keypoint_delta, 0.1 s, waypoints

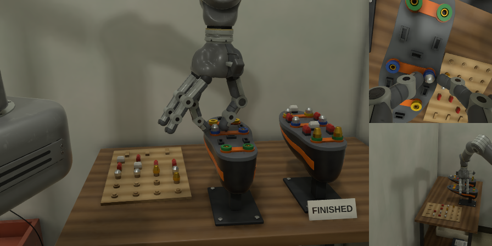R 59 247 791, -6 100 -2, -95 -6 -30, 22, tips 0 -24 177, 30 111 167, 0 21 178, -30 111 168. Base. Camera 427, -1 30 95, 100 3 0

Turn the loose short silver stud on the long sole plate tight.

R500500501504501502497500494t500498500i500500500m500500500r500501499 B500500500
